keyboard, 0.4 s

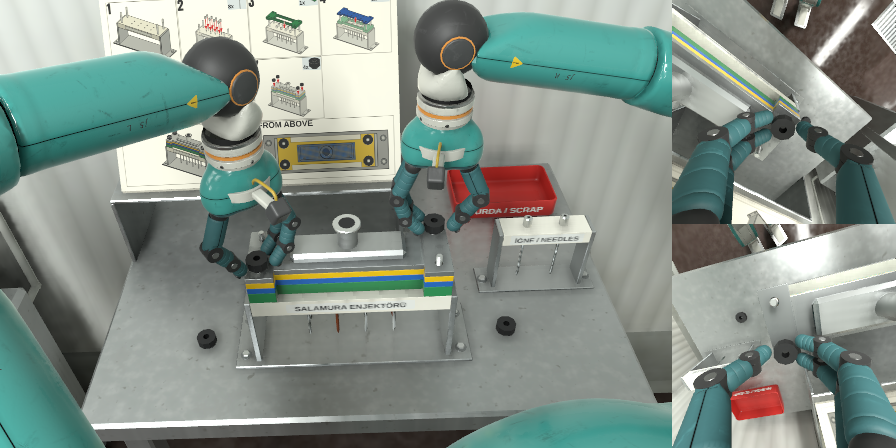R 98 501 564, 0 100 -1, -99 0 17, 26, tips 0 -22 145, 12 20 146, -12 21 147. L -121 501 510, 0 100 0, -81 0 -58, 26, tips 0 22 146, 12 -20 147, -12 -21 147. Base. Camera 692, -3 66 75, 100 5 0

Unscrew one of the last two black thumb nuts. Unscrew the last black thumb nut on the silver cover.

R> e12 z5 L> e12 z6
